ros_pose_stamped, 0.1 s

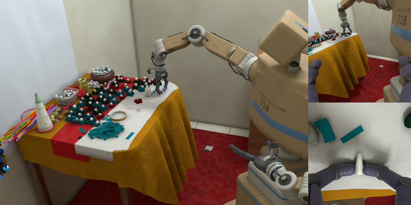R 323 -677 1, -2 1 -100, -81 -59 0, 9, tips 0 -14 130, 0 12 130. L 304 106 131, -16 -99 -7, -98 16 -13, 126, tips 0 75 146, 0 -74 147. Camera 945 878 869, -30 -82 -49, -92 38 -8
right_pose: {position: {x: 0.3229, y: -0.6765, z: 0.0010}, orientation: {x: -0.891, y: 0.454, z: 0.010, w: 0.003}}
right_gripper: {position: 0.0090}
right_thumb: {thumb_x: 0.0000, thumb_y: -0.0140, thumb_z: 0.1299}
right_index: {index_x: 0.0000, index_y: 0.0116, index_z: 0.1302}
left_pose: {position: {x: 0.3044, y: 0.1058, z: 0.1307}, orientation: {x: 0.439, y: -0.585, z: 0.475, w: 0.489}}
left_gripper: {position: 0.1261}
left_thumb: {thumb_x: 0.0000, thumb_y: 0.0746, thumb_z: 0.1460}
left_index: {index_x: 0.0000, index_y: -0.0741, index_z: 0.1465}

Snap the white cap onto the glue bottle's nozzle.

right_pose: {position: {x: 0.3249, y: -0.6796, z: 0.0011}, orientation: {x: -0.891, y: 0.454, z: 0.009, w: 0.002}}
right_gripper: {position: 0.0000}
right_thumb: {thumb_x: 0.0000, thumb_y: -0.0123, thumb_z: 0.1292}
right_index: {index_x: 0.0000, index_y: 0.0094, index_z: 0.1291}
left_pose: {position: {x: 0.3044, y: 0.1058, z: 0.1307}, orientation: {x: 0.438, y: -0.585, z: 0.475, w: 0.490}}
